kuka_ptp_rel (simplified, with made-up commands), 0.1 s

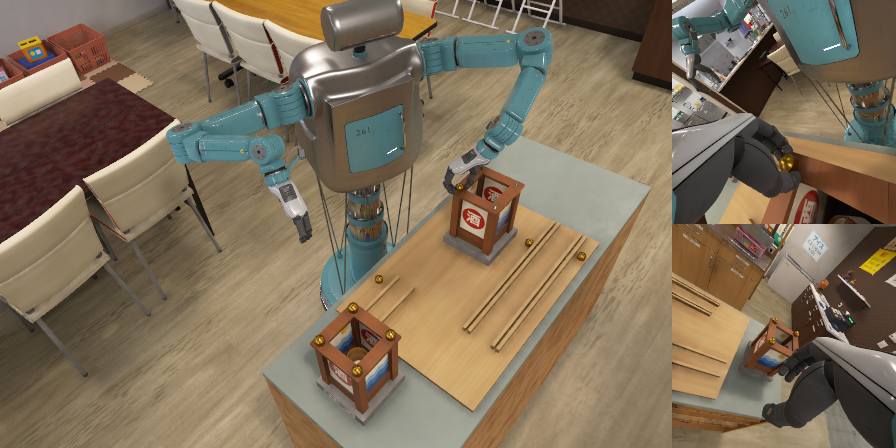R joints 108 89 -89 131 75 -73 44, 400 -360 1155, 0 0 -100, 100 0 0, 46, tips 15 16 124, 21 77 125, 5 77 125. L joints 112 47 -120 110 131 -49 -64, 385 142 1053, 0 1 -100, 25 97 1, 25, tips 15 -28 124, 23 -68 125, 6 -68 124. Torso joints 384. Base. Camera 1280 -565 2101, -65 22 -73, 42 90 -10

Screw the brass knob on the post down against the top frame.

R: PTP_REL {A1 -0.02, A2 -0.09, A3 -0.02, A4 -0.06, A5 -0.02, A6 0.00, A7 0.03}
R: GRIP(45.9)
L: PTP_REL {A1 3.45, A2 0.39, A3 -4.21, A4 3.51, A5 -5.97, A6 6.13, A7 12.09}
L: GRIP(20.6)
L: SET_thumb({thumb_x 0.0, thumb_y -1.4, thumb_z 0.7})
L: SET_index({index_x 0.0, index_y 1.2, index_z 0.5})
